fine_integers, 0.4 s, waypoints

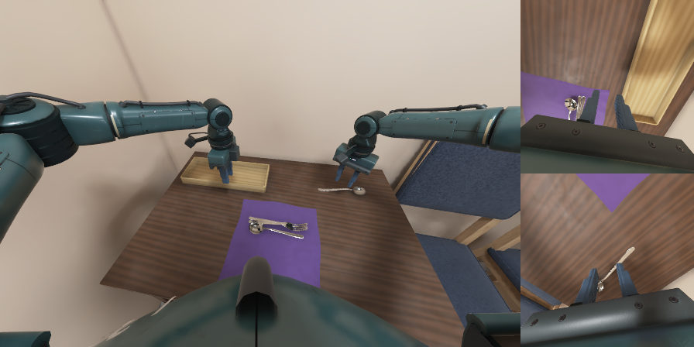R 526 -297 900, 0 0 -100, 67 74 0, 33. L 519 99 934, -1 0 -100, 98 -19 -1, 29. Base. Camera 112 -1 1329, 73 -1 -69, -1 -100 0
52593,-29721,90003,-11265,-29274,-15,3298,51868,9947,93370,-24213,-19914,142,2858,0,0,0

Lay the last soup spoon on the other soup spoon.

54365,-30836,89167,-18137,-25670,-91,3298,51866,9907,93325,-24296,-19986,44,2858,-26,-6,1
